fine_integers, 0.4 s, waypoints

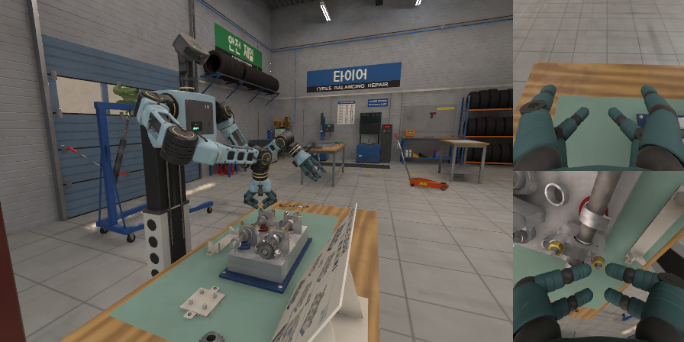R 412 -36 143, -10 22 -97, -91 -42 0, 15, tips 19 -15 109, 19 15 109, -19 15 109, -19 -15 109. L 593 204 245, 70 3 -71, 2 -100 -2, 112, tips 19 66 131, 19 -66 131, -19 -22 132, -19 23 131. Base. Camera 806 -949 463, -40 90 -17, 91 41 -1
41190,-3596,14264,-25161,16135,3105,1462,1861,-1540,10898,1857,1542,10912,-1857,1490,10893,-1857,-1489,10882,59284,20359,24493,-28813,-241,-11867,11170,1892,6611,13109,1857,-6635,13140,-1857,-2196,13155,-1857,2260,13117,0,0,0

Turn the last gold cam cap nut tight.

41228,-3623,14208,-25220,16098,3107,581,1861,-1040,10898,1857,1042,10912,-1857,990,10893,-1857,-988,10882,59267,20387,24488,-28929,-212,-11964,11170,1887,6577,13042,1857,-6629,13146,-1857,-2146,13199,-1857,2269,13111,-28,-28,-2
